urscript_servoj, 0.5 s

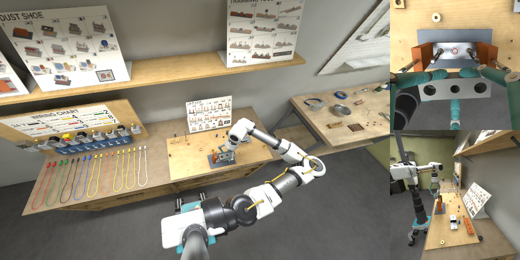R joints 95 81 -91 123 -88 93 -17, 355 -320 193, 0 0 -100, -51 -86 0, 35, tips 0 -20 197, 17 5 197, -30 18 200. Torso joints 431. Base. Camera 49 -26 1083, 53 -11 -84, -21 -98 -1
servoj([1.6638, 1.4162, -1.5878, 2.1543, -1.5290, 1.6224, -0.2946])
rq_move(204)
set_thumb([0.000, -0.020, 0.197])
set_index([0.017, 0.005, 0.197])
set_middle([-0.030, 0.018, 0.200])
set_torso([0.431])
set_base([0.000, 0.000, 0.0000])

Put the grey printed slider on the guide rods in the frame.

servoj([1.6702, 1.3116, -1.6322, 2.0127, -1.5086, 1.6450, -0.3465])
rq_move(226)
set_thumb([0.000, -0.012, 0.195])
set_index([0.004, 0.003, 0.193])
set_middle([-0.005, 0.001, 0.193])
set_torso([0.434])
set_base([0.000, 0.000, 0.0001])
